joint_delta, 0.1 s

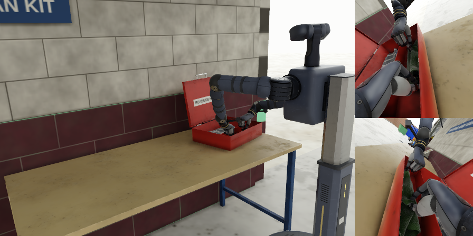R joints 55 27 -65 53 117 -64 -83, 593 -103 65, -3 30 -95, 6 95 30, 0, tips 13 38 124, 18 56 125, 7 44 68, -10 41 60, -22 41 53. L joints 96 20 -147 85 41 11 63, 541 65 52, -5 -13 -99, -50 86 -9, 0, tips 15 -40 125, 17 -53 126, 6 -45 62, -10 -43 56, -22 -41 51. Torso joints 782. Base. Camera -775 1375 697, 80 -54 -25, -56 -82 -4

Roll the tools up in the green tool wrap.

R500500500500500500500516t503487500i496513500m500500505r500500506l501498506 Lt502475490i504523489m500501501r500500500l501501500 B500500500
